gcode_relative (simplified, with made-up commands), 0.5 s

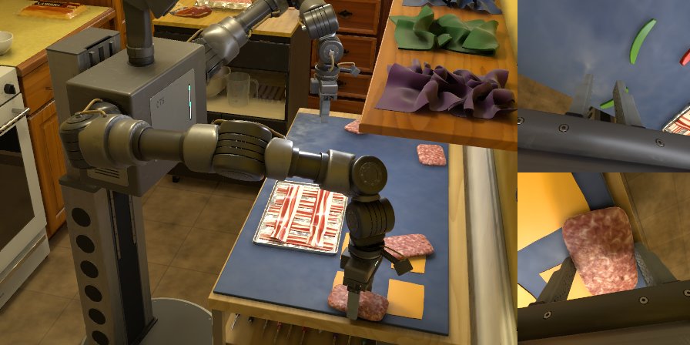R 686 -229 23, 0 0 -100, -8 -100 0, 77. L 399 399 114, 0 0 -100, 45 -90 0, 27. Base. Camera 872 -1229 916, -33 79 -51, 92 39 1

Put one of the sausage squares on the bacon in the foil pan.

T1 G91 G1 X-0.9 Y0.0 Z-0.4 A0.1 B0.1 C0.0 S71.3
